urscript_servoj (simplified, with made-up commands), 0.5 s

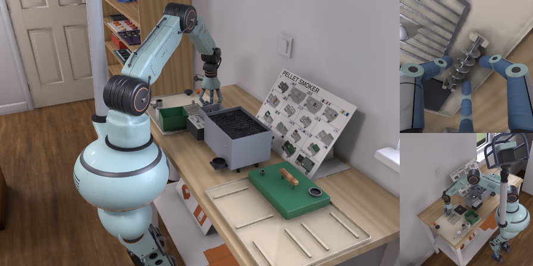R joints -36 51 81 -3 44 40, 476 357 29, 1 1 -100, 100 -2 1, 46, tips 0 -32 147, 27 15 147, -27 16 147. Torso joints 321. Base. Camera -236 -1088 786, 36 79 -50, 91 -41 -1
servoj([-0.6358, 0.8890, 1.4100, -0.0577, 0.7754, 0.6906])
rq_move(172)
set_thumb([0.000, -0.032, 0.147])
set_index([0.027, 0.015, 0.147])
set_middle([-0.027, 0.016, 0.147])
set_torso([0.321])
set_base([0.000, 0.000, 0.0000])

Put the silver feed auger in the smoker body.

servoj([-0.6356, 0.8936, 1.4116, -0.0580, 0.7669, 0.6906])
rq_move(194)
set_thumb([0.000, -0.026, 0.147])
set_index([0.021, 0.012, 0.147])
set_middle([-0.022, 0.013, 0.147])
